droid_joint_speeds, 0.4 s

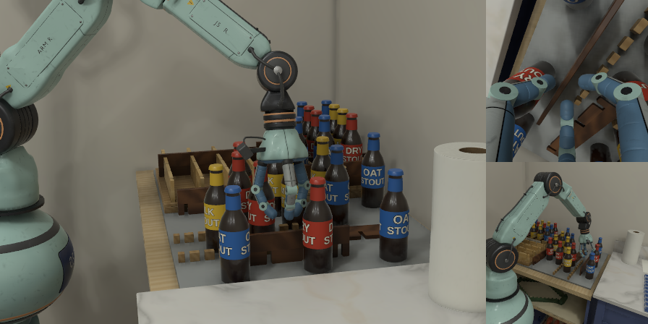R joints 19 32 92 -14 48 -100, 510 -228 110, 0 -21 -98, 0 98 -21, 32, tips 0 -24 147, 21 12 147, -20 12 146. Torso joints 317. Base. Camera 226 -1387 511, 17 95 -25, 98 -18 -3

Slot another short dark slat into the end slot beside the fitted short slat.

[0.00, 0.12, 0.05, -0.04, -0.17, 0.06, 0.78, 0.000, 0.000, 0.000, 0.000, 0.000, 0.000, 0.000, 0.000, 0.000, 0.000, 0.000, 0.000, 0.000]
